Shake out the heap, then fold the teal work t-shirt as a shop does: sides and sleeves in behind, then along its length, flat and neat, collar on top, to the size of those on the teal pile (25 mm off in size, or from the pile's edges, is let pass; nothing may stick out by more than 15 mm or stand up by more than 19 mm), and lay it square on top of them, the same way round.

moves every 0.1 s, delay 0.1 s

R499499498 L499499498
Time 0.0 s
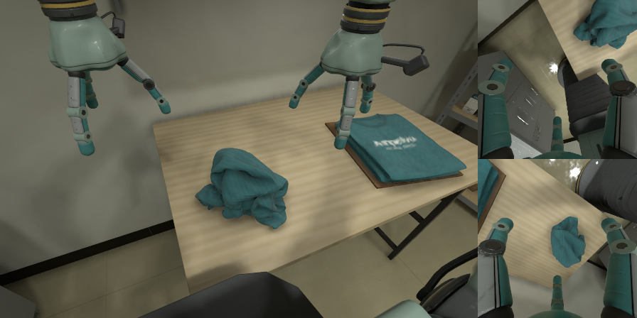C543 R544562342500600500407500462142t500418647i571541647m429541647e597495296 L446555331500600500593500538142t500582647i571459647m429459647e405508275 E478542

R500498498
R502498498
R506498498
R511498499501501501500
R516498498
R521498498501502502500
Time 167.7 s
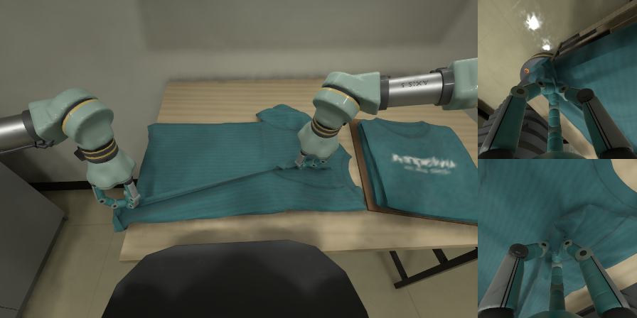C551 R545623344499599516513516402002t500486646i505502648m493503647e606541306 L432625316501599486496514599001t500503646i509493642m495490646e373561285 E497550

hold
R500492496498500500500 L501496497
R500485492496501500500 L501493495499500500500
R501477488493501500500 L501489493
R502474485492501499500 L501488492
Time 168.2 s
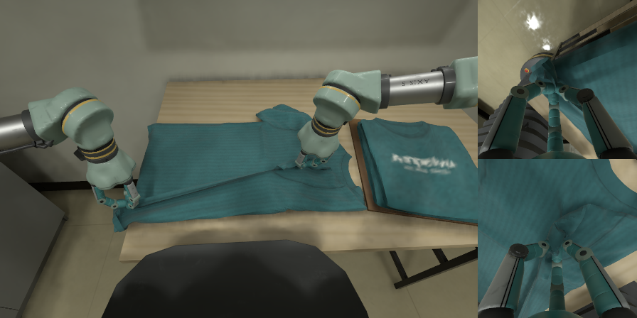C551 R545621343499599513513514402002t500486646i505502648m493503647e606539306 L432624315501599486496514599001t500503646i509493642m495490646e373560285 E497550

R501473483491501499500 L501488490498500500500
R501473482491501499500 L501488490
R501473479490502499500 L501489489498500501500
R502474478490502499500 L501489488498500501500
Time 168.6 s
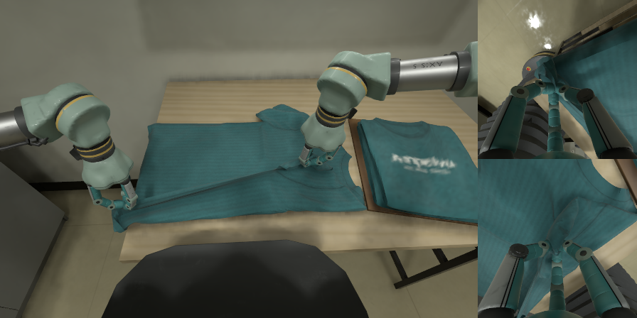C551 R545614338500600506512506401002t500486646i505502648m493503647e606536305 L432621313501599485496515599001t500503646i509493642m495490646e372559285 E497550

R502475476490502499500 L501491487
R502477474490501499500 L501492486498500500500
R502478472490501499500 L501493485498500500500
R502480470491501500500 L501493483498500500500
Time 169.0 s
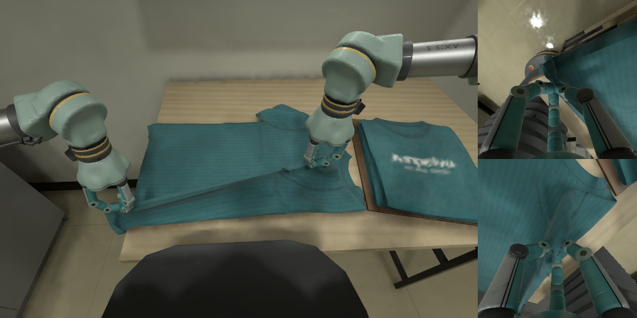C551 R545607331500600495510495401002t500486646i505502648m493503647e607532304 L433618310501599483495517598001t500503646i509493642m495490646e372558284 E497550

R502481467492501500500 L501494482498500500500i473518475
R502482466493501500500 L501495482498500500500
R501484464494501499500 L501496482498500500500
R501486464494501499500 L501497483498500500500
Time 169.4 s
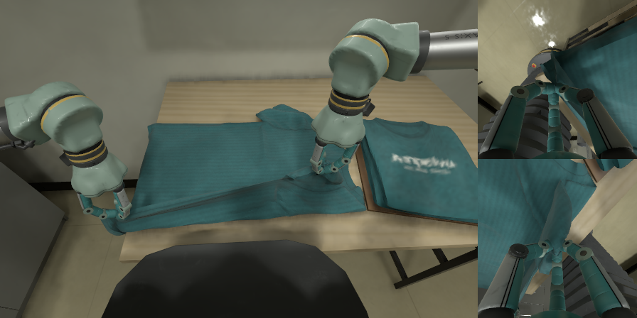C551 R546600321500599486509486401002t500487646i505502648m493503647e609529301 L433616304501598481495519598001t500503646i509493642m495490646e370557282 E497550

R501490464495501499500 L501499483
R501494465495501499500 L501500484
R501498466e506499495 L501502484
R501501467e505501496 L501503485
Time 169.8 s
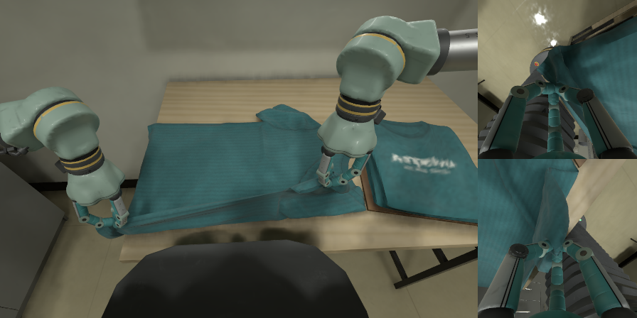C551 R546598311501598481508481402002t500487646i505502648m493503647e611528299 L433616300501598479495521598001t500503646i509493642m495490646e370558281 E497550

R501504469e506502496 L501505486
R501506470499500500500e506505497 L501505487
R501509473e504507499 L500506488
R501509476 L500506490
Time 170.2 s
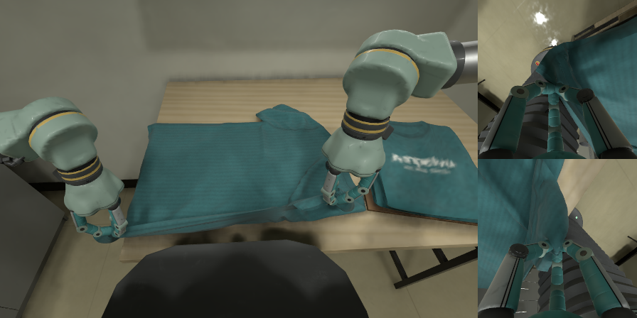C550 R546599301501598480508480402002t500487646i505502648m493503647e613529298 L434618295501598479495521598001t500503646i509493642m495490646e369559280 E497550

R501508488498500500500 L500504495499500500500
R500504501496500500500 L500501501497500500500
R500502513494500500500 L500499507496500500500
R500502519492500500500 L500498510495500500500
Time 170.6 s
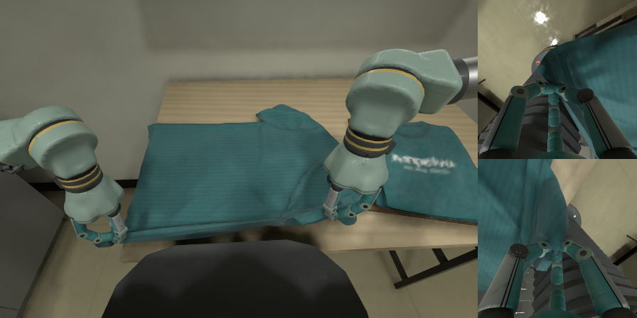C550 R546602298501597478508477403002t500487646i505502648m493503647e613531298 L433619294501598478495522597001t500503646i509493642m495490646e369560280 E497550

R500502521492500500500 L500498511495500500500
R500503522492500499500 L499498511495500500500
R500504523492500499500 L499498511495500499500
R500505523493500499500 L499499511495500499500
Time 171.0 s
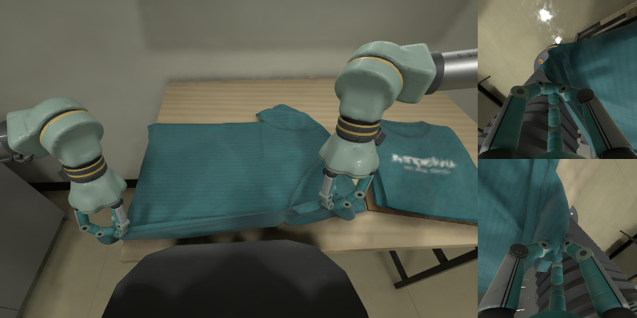C551 R546603304501595469508469405001t500487645i505502648m493503647e610532301 L433619298501596473495527596001t500503646i509493642m495490646e370560282 E497550

R500508524493500500500 L500499510494500499500
R500510523494500500500 L500500510494500500500
R500513524494500500500 L500501510494500500500
R500515524494500499500 L500502510494500500500
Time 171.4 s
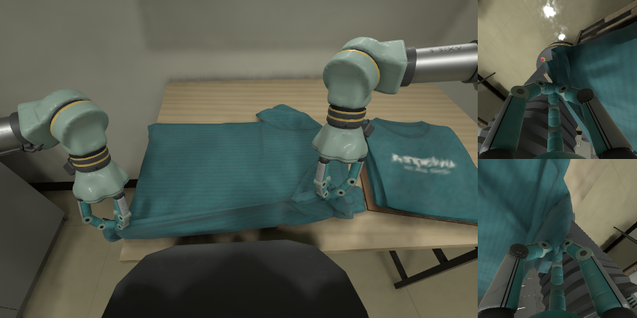C551 R546605311502592462508462408001t500487645i505502648m493504647e606534305 L433619301502594467495533594001t500503646i509493642m496490646e372560284 E497550

R500517523494500499500 L499503509494500500500
R500518523494500499500 L499504509494500500500
R500518522494500500500 L499504509494500500500
R500517522495500500500 L500504509494500500500
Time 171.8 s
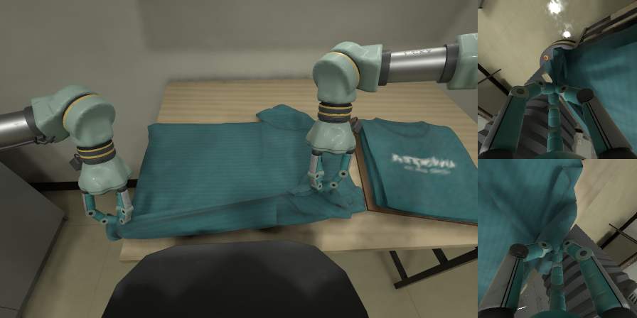C551 R546610318502590456508456411001t500487645i505502648m493504647e601537309 L433620304502592461495539592001t500503646i509493642m496490646e375560287 E497550

R500517521496500500500 L500504509494500500500
R501516521497500500500t500530479 L500504509494500500500
R501516520497500500500 L500505509495500500500
R501515519497500499500 L499505509495500500500
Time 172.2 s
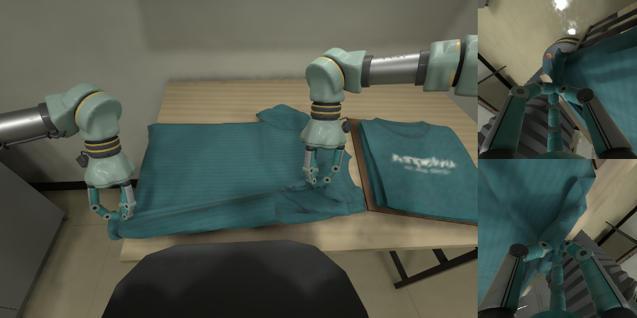C551 R546615324502587452508452413001t500487645i505502648m493504647e597540312 L433622306502589455495545589001t500503646i509493642m496490646e377560289 E497550

R500514518 L499506509495500499500
R500514516498500499500 L499506509495500500500
R500513515498500500500 L500506508495500500500
R500512513498500500500 L500505507496501500500
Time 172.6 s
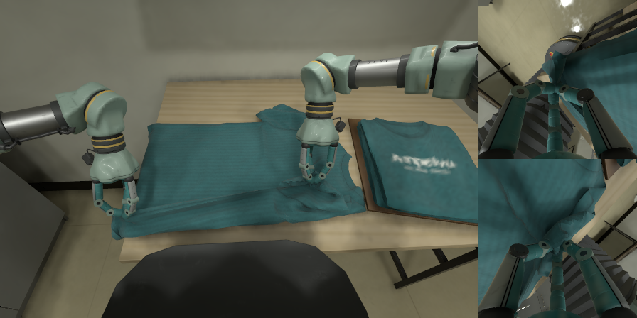C551 R546620330503586449508449414001t500487645i506502648m494504647e592543315 L433624309503587450495550587001t500503646i509493642m496490646e379561292 E497550

R501509509
L500501502
hold
L500499499500500500500
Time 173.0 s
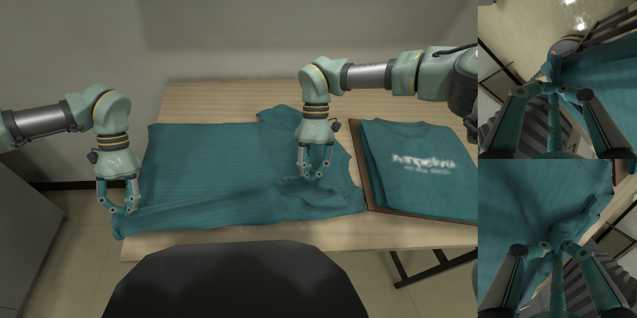C551 R546624333503585447508447416001t500487645i506502648m494504647e588546316 L433625311502585447496553585001t500503646i509493642m496490646e381561294 E497550

hold
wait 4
R500499502 L500499500
R499499505499500500500 L500499501499500500500
R498499509 L500500503
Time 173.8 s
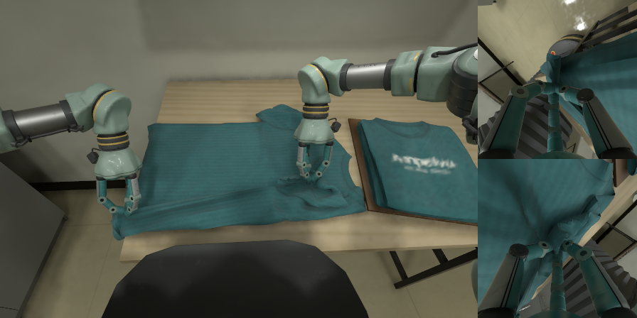C551 R546624334503585447508447415001t500487645i506502648m494504647e588546317 L433625311503585447496553585001t500503646i509493642m496490646e381561294 E497550

R498499511 L500500504498500500500
R498500512 L499500504498500500500
R497500512499500500500 L499500504498500500500
R498500512 L499500503498500500500
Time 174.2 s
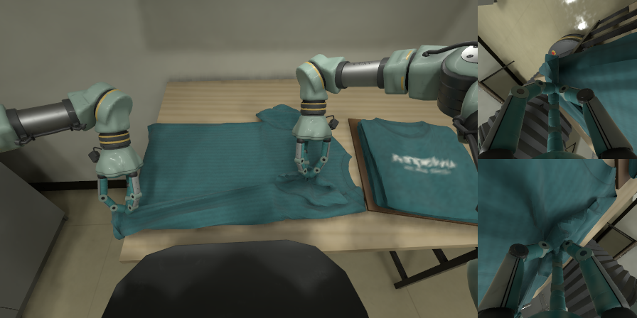C551 R545624338503584446508446416001t500487645i506502648m494504647e584546318 L433626313503584446496554584001t500503646i509493642m496490646e383561295 E497550

R497500513 L499500504498500500500
R498500513 L500500504498500500500
R497500514499500499500 L500500504498500500500
R497499513 L500500504498500500500
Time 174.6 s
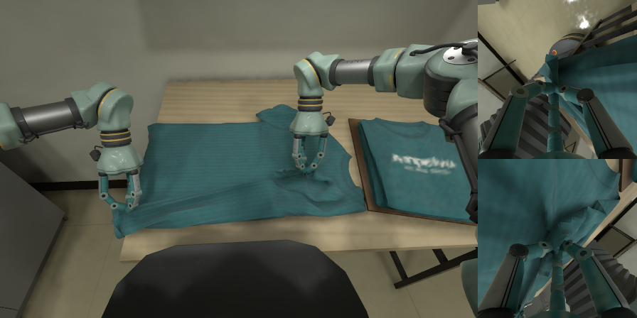C551 R544624341502584445508445417001t500487645i506502648m494504647e581547320 L432626314503583444496556583001t500503646i509493642m496490646e384561296 E497550

R498499512 L499500504498500500500
R498499511499500500500 L499500504498500500500
R499500509
R499500506 L500499501
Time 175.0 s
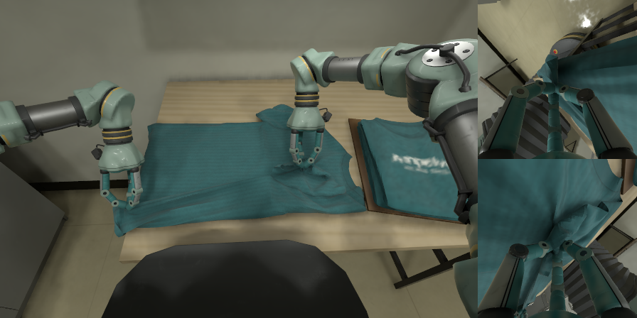C551 R543624346503583444508444417001t500487645i506502648m494504647e574549322 L432627316503581442496558581001t500503646i509493642m496490646e386561298 E497550

hold
hold
hold
hold
